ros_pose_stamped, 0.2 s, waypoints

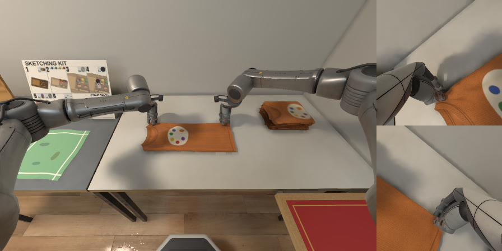R 667 -183 26, -31 0 -95, 95 0 -31, 0, tips 18 45 132, 25 60 134, 7 60 134, -11 56 131. L 673 180 26, -31 0 -95, -95 1 31, 0, tips 17 -41 136, 25 -55 136, 7 -56 136, -11 -51 132. Base. Head 0 46. Camera 137 0 560, 69 0 -72, 0 -100 0
right_pose: {position: {x: 0.6669, y: -0.1834, z: 0.0256}, orientation: {x: -0.699, y: -0.697, z: 0.113, w: 0.110}}
right_gripper: {position: 0.0000}
right_thumb: {thumb_x: 0.0178, thumb_y: 0.0448, thumb_z: 0.1322}
right_index: {index_x: 0.0250, index_y: 0.0598, index_z: 0.1344}
right_middle: {middle_x: 0.0067, middle_y: 0.0598, middle_z: 0.1344}
right_ring: {ring_x: -0.0111, ring_y: 0.0562, ring_z: 0.1311}
left_pose: {position: {x: 0.6732, y: 0.1802, z: 0.0263}, orientation: {x: 0.695, y: -0.701, z: -0.112, w: 0.110}}
left_gripper: {position: 0.0000}
left_thumb: {thumb_x: 0.0169, thumb_y: -0.0413, thumb_z: 0.1358}
left_index: {index_x: 0.0248, index_y: -0.0547, index_z: 0.1359}
left_middle: {middle_x: 0.0068, middle_y: -0.0557, middle_z: 0.1363}
left_ring: {ring_x: -0.0111, ring_y: -0.0510, ring_z: 0.1316}
base: {forward: 0.0000, left: 0.0000, turn_left: 0.000}
head: {pan: 0.001, tilt: 0.805}

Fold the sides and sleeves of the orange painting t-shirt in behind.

right_pose: {position: {x: 0.6689, y: -0.1834, z: 0.0276}, orientation: {x: -0.699, y: -0.697, z: 0.116, w: 0.113}}
right_gripper: {position: 0.0235}
right_thumb: {thumb_x: 0.0143, thumb_y: 0.0286, thumb_z: 0.1341}
right_index: {index_x: 0.0249, index_y: 0.0743, index_z: 0.1353}
right_middle: {middle_x: 0.0067, middle_y: 0.0739, middle_z: 0.1354}
right_ring: {ring_x: -0.0111, ring_y: 0.0718, ring_z: 0.1318}
left_pose: {position: {x: 0.6752, y: 0.1802, z: 0.0283}, orientation: {x: 0.695, y: -0.701, z: -0.113, w: 0.112}}
left_gripper: {position: 0.0189}
left_thumb: {thumb_x: 0.0148, thumb_y: -0.0295, thumb_z: 0.1348}
left_index: {index_x: 0.0255, index_y: -0.0718, index_z: 0.1367}
left_middle: {middle_x: 0.0068, middle_y: -0.0748, middle_z: 0.1367}
left_ring: {ring_x: -0.0111, ring_y: -0.0736, ring_z: 0.1322}
base: {forward: -0.0010, left: 0.0000, turn_left: -0.001}
